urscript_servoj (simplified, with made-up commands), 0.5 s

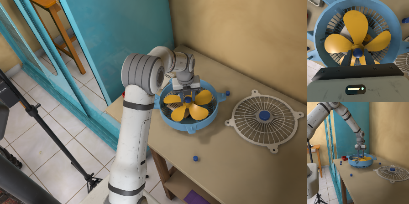R joints -22 39 97 0 44 -22, 586 211 98, 1 1 -100, 70 -72 0, 37. Torso joints 521. Camera 20 -334 1095, 36 51 -78, 68 -72 -16
servoj([-0.3807, 0.6740, 1.6940, 0.0031, 0.7649, -0.3917])
rq_move(168)
set_torso([0.521])

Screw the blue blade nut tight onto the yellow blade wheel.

rq_move(254)
